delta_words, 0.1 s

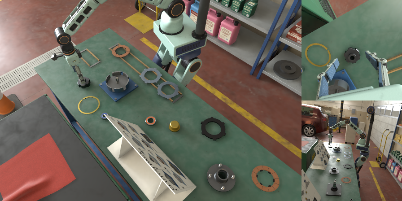R -441 997 922, 1 100 0, -52 0 85, 100. Base. Camera 1077, -2 80 59, 100 3 0

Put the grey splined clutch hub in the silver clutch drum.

R right 5 down 7 away 2 ccw 1 B500500500
